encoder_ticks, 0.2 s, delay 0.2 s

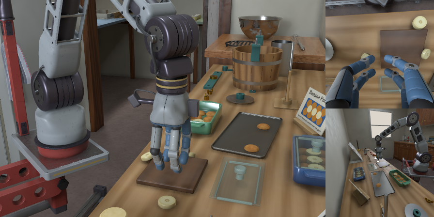R joints 88 22 100 0 58 -121, 343 -534 73, 0 0 -100, 84 55 0, 20, tips 19 -18 146, 18 18 147, -18 18 146, -18 -18 146. Torso joints 226. Base. Camera -67 -1044 422, 57 75 -34, 79 -61 -1
3045,2293,3186,2051,2711,672,20,19,-18,146,18,18,147,-18,18,146,-18,-18,146,226,0,0,2048

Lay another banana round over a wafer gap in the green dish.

3084,2345,3150,2047,2694,635,20,19,-17,146,18,18,147,-18,17,146,-18,-19,146,226,0,0,2048
